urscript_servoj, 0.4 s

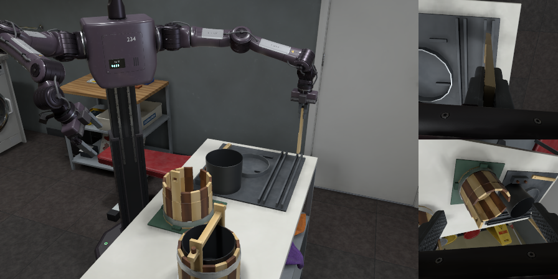R joints 117 41 -127 81 -58 55 72, 537 -184 1216, -19 53 -82, -86 32 40, 110. L joints 91 68 -130 27 -70 34 10, 361 746 1071, 0 0 -100, 71 70 0, 9. Torso joints 922. Base. Camera 1727 -247 1778, -83 32 -45, 37 93 -1
servoj([2.0407, 0.7227, -2.2196, 1.4098, -1.0137, 0.9537, 1.2626]) # right
rq_move(0) # right
servoj([1.5900, 1.1808, -2.2619, 0.4669, -1.2237, 0.5927, 0.1709]) # left
rq_move(234) # left
set_torso([0.922])
set_base([0.000, 0.000, 0.0000])

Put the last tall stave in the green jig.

servoj([2.0384, 0.7185, -2.2212, 1.4031, -1.0129, 0.9567, 1.2609]) # right
servoj([1.9020, 1.3443, -2.1045, 0.9695, -1.4379, 0.1779, 0.1430]) # left
rq_move(255) # left
set_base([0.000, 0.000, -0.0001])
